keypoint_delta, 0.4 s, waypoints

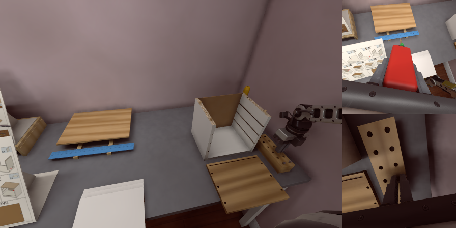R 489 535 413, -1 100 1, 98 1 20, 6. L -439 141 159, 15 82 55, 96 0 -26, 42. Base. Head -25 39. Camera 1354, 0 63 78, 100 0 0

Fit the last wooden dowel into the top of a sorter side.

R500358501506500501494500499 L500499500491500502510500497 B500500500 E500500
